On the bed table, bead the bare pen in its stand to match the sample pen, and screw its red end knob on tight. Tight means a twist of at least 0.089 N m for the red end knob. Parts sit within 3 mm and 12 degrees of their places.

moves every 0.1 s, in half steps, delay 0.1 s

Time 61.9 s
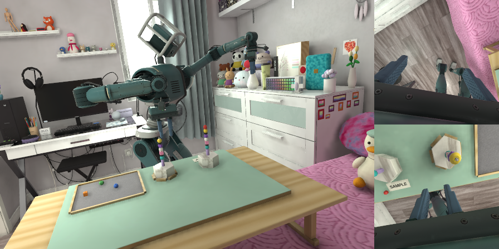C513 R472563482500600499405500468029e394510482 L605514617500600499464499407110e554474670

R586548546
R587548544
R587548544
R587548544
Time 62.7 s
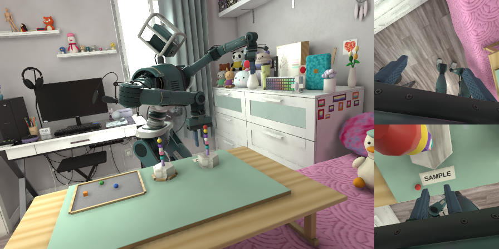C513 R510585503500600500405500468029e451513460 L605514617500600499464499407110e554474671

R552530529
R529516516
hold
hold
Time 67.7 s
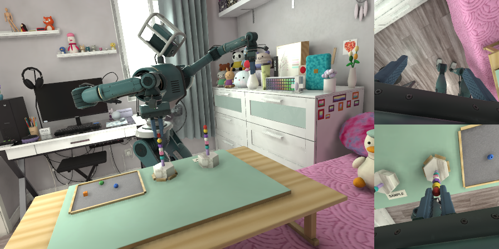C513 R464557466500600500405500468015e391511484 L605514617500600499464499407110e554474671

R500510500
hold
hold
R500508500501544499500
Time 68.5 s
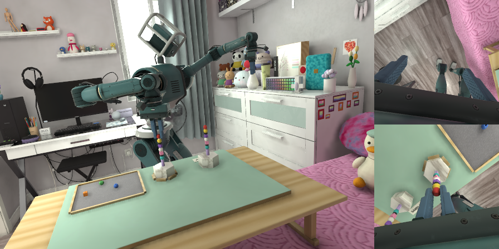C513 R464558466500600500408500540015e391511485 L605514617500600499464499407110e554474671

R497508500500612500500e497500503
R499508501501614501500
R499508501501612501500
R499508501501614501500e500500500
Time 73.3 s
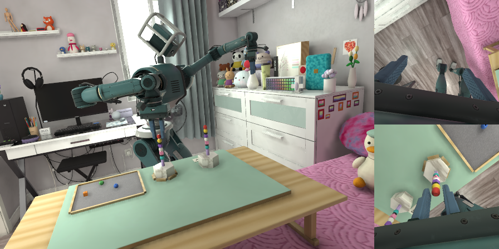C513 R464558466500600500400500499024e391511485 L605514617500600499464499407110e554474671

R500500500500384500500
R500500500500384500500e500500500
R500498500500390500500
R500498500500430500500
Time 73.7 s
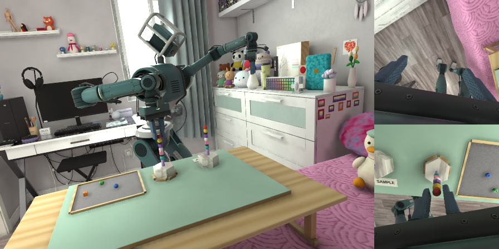C513 R464558466500600500435500424024e391511485 L605514617500600499464499407110e554474671

R500500500500476500475
R500500500500496500500
hold
R500500500
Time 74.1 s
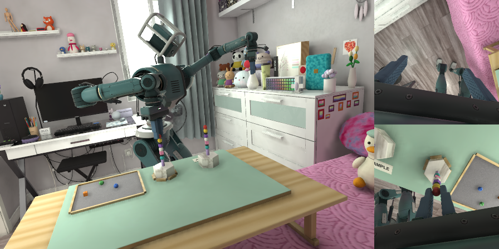C513 R464558466500600500443500418015e391511485 L605514617500600499464499407110e554474671

hold
hold
R500500500500548500500e500506500
R500500500500596500500
R500500500500614500500e504502498
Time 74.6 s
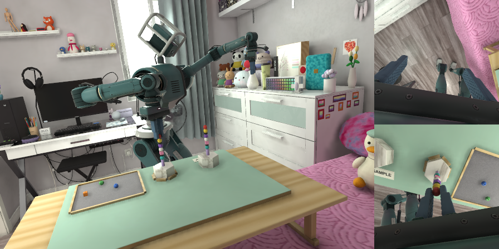C513 R464558466500600500426500433015e391511485 L605514617500600499464499407110e554474671

R500500500501618501500
R500500500501618501500e501500499
R500500500500618500500
R500500500499618501500e501498499
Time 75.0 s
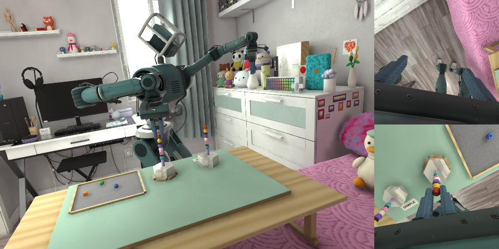C513 R464558466500600500401500513015e391511485 L605514617500600499464499407110e554475671

R499500501499616501500
R499500501501616501500e500500500
R499500501501618501500
R500500500501616501500e503500497
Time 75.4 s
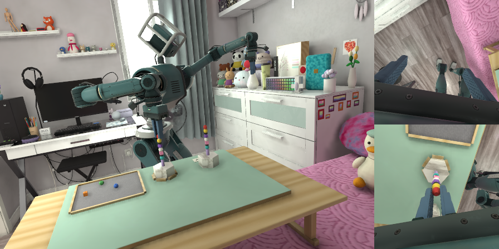C513 R464558466500600500446500584015e391510485 L605514617500600499464499407110e554475671

R499500501500616500500
R499500501500616500500e497500503
R499500501501616501500
R500500500501616501500e501500499
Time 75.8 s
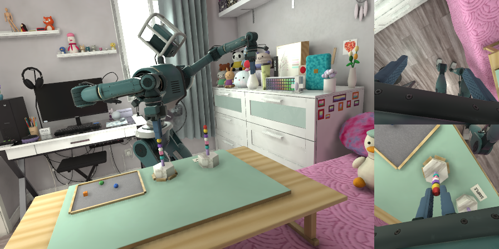C513 R464558466500600499527500596015e391510485 L605514617500600499464499407110e554475671

R500500500501618501500
R500500500500616500500e500500500
R499500501500618500500
R499500501500616500500e499498501
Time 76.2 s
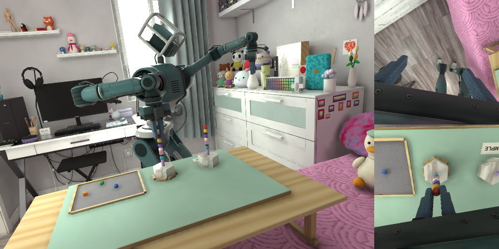C513 R464558466500600500591500541015e391510485 L605514617500600499464499407110e554474671

R499500501501616501500
R500500500501618501500e501498496
R500500500501616501500
R501500501500616500500e500500497
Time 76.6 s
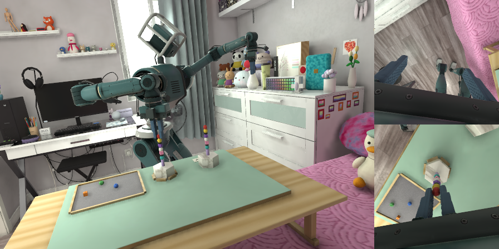C513 R464558466500600500586500448015e391509485 L605514617500600499464499407110e554475671

R500500503499616501500
R500500500501616501500e500500497
R500500500501610501500
R500500500501570501500
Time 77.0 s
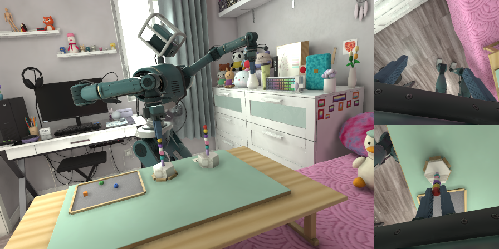C513 R464558466500600500528500404015e391508485 L605514617500600499464499407110e554475671

R500500503500526500510
R501500501500504500509
R500500500
hold
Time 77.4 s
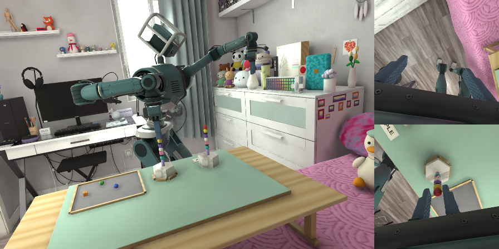C513 R464558466500600500507500400024e391508485 L605514617500600499464499407110e554475671

R500500500500492500500
R500500500500454500500e499506499
R500500500500410500500
R500500500500388500500e499504499
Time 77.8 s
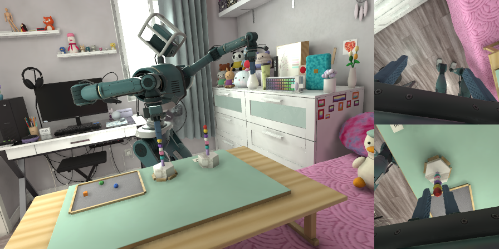C513 R464558466500600500530500405024e391508485 L605514617500600499464499407110e554475671

R500500500500384500500
R500500500500384500500e499504499
R500500500500384500500
R500500500500384500500e499504499
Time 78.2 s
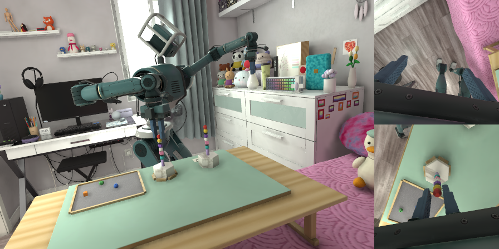C513 R464558466500600500595500470024e391509485 L605514617500600499464499407110e554475671

R500500500500384500500
R500500500500384500500e500506500 Le501500501
R500500500500384500500
R500500500500384500500e500504500
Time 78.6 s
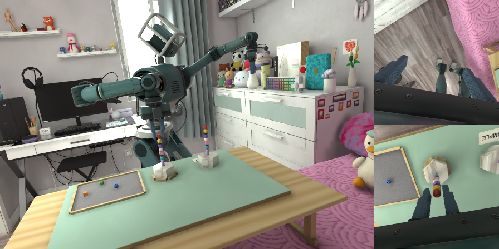C513 R464558466500600500585500553024e391509485 L605514617500600499464499407110e554475671

R500500500500384500500
R500500500500382500500e499504501
R500500500500384500500
R500500500500382500500e500504500
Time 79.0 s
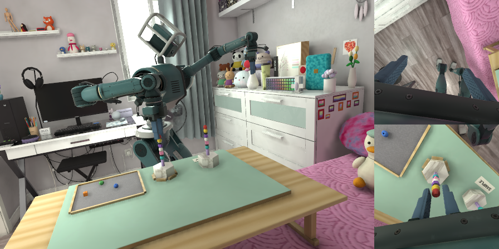C513 R464558466500600500516500599024e391510485 L605514617500600499464499407110e554475671

R500500500500384500500
R500500500500384500500e500502500
R500500500500384500500
R500500500500384500500e500504500
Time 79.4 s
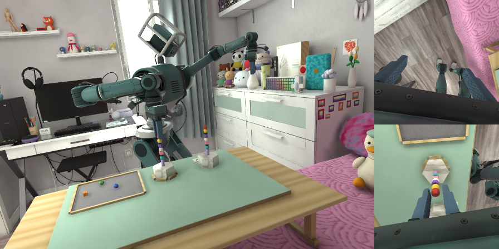C513 R464558466500600500444500583024e391510485 L605514617500600499464499407110e554475671

R500500500500384500500
R500500500500382500500e499506501
R500500500500382500500
R500500500500382500500e500504500
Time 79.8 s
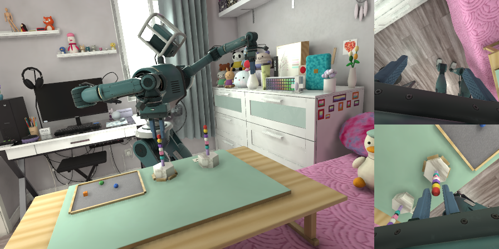C513 R464558466500600500401500512024e391511485 L605514617500600499464499407110e554475671

R500500500500384500500
R500500500500384500500e504504498
R500500500500394500500
R500500500500432500500
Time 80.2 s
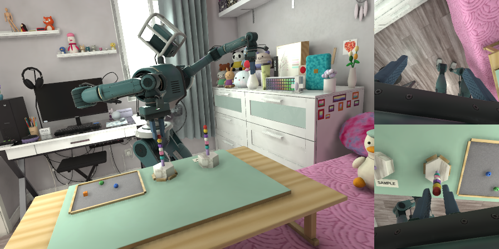C513 R464558466500600500425500433024e391511485 L605514617500600499464499407110e554475671

R500500500500474500476
hold
hold
R500500500
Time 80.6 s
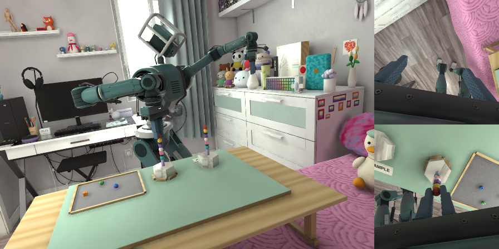C513 R464558466500600500441500420015e391511485 L605514617500600499464499407110e554475671

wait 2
R500500500500546500500e504504498
R500500500500594500500
R500500500500614500500
R500500500501618501500e501500499
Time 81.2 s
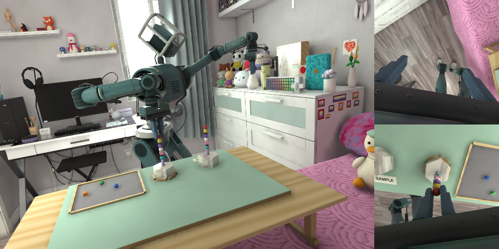C513 R464558466500600500418500443015e391511485 L605514617500600499464499407110e554475671

R500500500501616501500
R500500500500614500500
R500500500500616500500e499500501
R500500500500618500500
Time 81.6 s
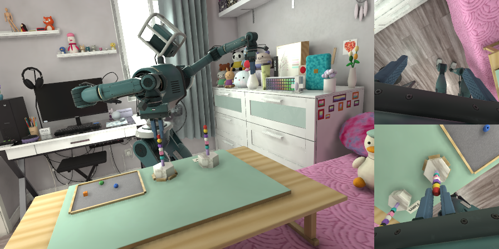C513 R464558466500600500403500525015e391510485 L605514617500600499464499407110e554475671

R500500500501616501500e501500499
R499500501501616501500
R499500501501616501500e500500500
R499500501501616501500
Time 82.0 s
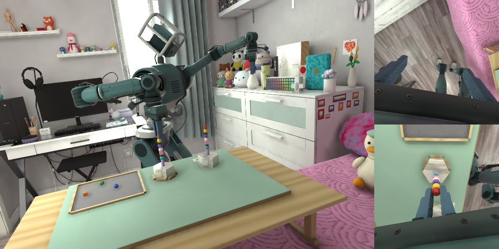C513 R464558466501600500465500594015e391510485 L605514617500600499464499407110e554475671

R499500501501616501500e504500498
R499500501501618501500
R499500501501618501500e500500500
R499500501501616501500
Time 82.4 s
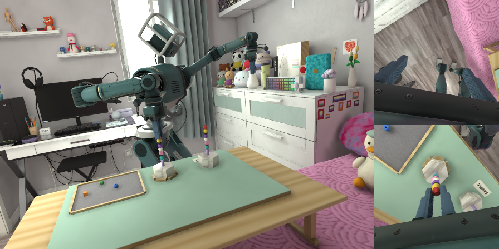C513 R464558466500600500548500587015e391510485 L605514617500600499464499407110e554475671

R500500500500616500500e500498500
R500500500500616500500
R500500500500616500500e501498499
R500500500501616501500
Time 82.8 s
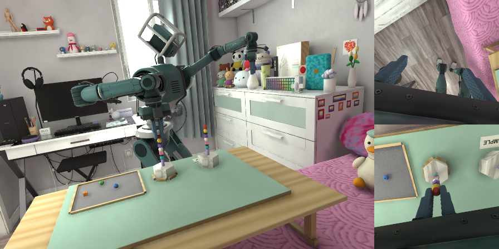C513 R464558466501600500595500531015e391509485 L605514617500600499464499407110e554475671

R501500501501616501500e501500496
R500500503501616501500
R499500501500618500500e500500497
R500500500500616500500
